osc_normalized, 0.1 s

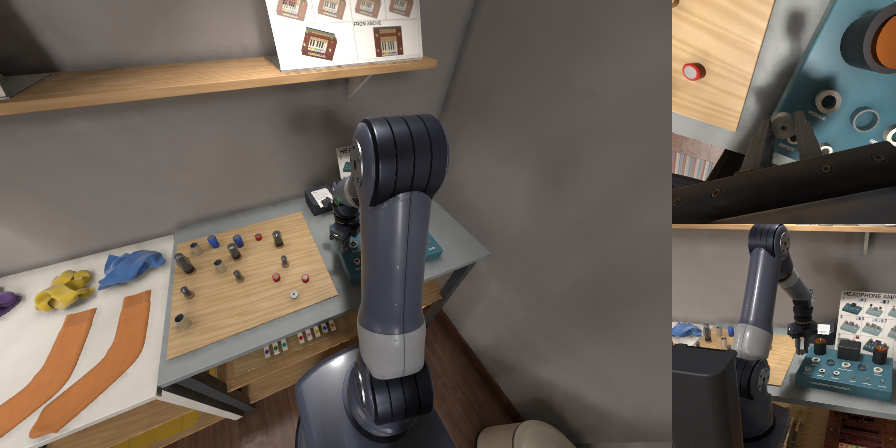R 454 -83 967, 0 1 -100, 63 -78 -1, 25. Base. Camera 16 123 1567, 65 -26 -72, -37 -93 0

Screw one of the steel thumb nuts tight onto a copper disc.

[0.025, -0.143, 0.029, 0.000, 0.000, 0.000, 0.72, 0.000, 0.000, 0.000]
